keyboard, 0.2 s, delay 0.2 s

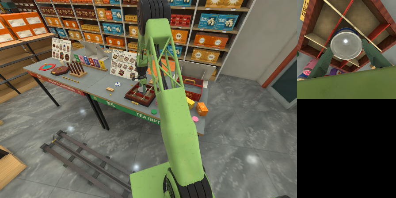R -59 675 854, 0 100 0, -42 0 91, 84. Base. Head -16 43. Camera 746, 0 69 73, 100 0 0

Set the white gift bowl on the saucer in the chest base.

> z10
